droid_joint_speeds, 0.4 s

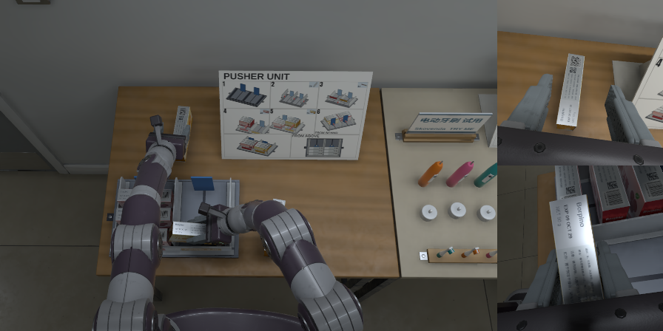R joints -29 27 61 72 95 42 28, 361 149 932, -6 74 -67, 100 7 -1, 40. L joints 6 6 94 33 124 8 50, 623 223 1011, 79 -3 -61, -4 -100 0, 62. Torso joints 785. Base. Camera 21 -22 2254, 38 2 -92, 7 -100 0

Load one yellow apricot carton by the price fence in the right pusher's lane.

[0.01, 0.12, 0.10, -0.11, 0.15, 0.04, -0.18, 0.63, -0.01, -0.02, 0.02, -0.01, 0.01, -0.02, -0.01, 0.34, -0.001, 0.000, 0.000, 0.000]
